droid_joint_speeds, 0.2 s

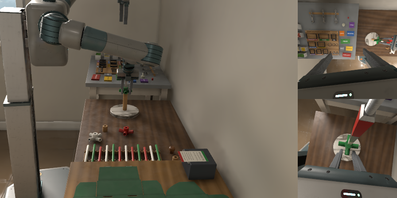R joints 79 13 -108 108 66 -56 20, 484 107 165, 5 34 -94, 99 -15 0, 38. L joints 139 64 -124 96 111 -99 27, 534 491 550, 0 0 -100, 0 -100 0, 128. Torso joints 801. Base. Camera 82 -1501 803, 30 87 -38, 95 -30 8

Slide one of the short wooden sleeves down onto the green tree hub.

[0.15, 0.25, 0.06, 0.27, 0.12, -0.06, -0.05, 0.70, 0.00, 0.00, 0.00, 0.00, 0.00, 0.00, 0.00, 0.00, 0.000, 0.000, 0.000, 0.00]
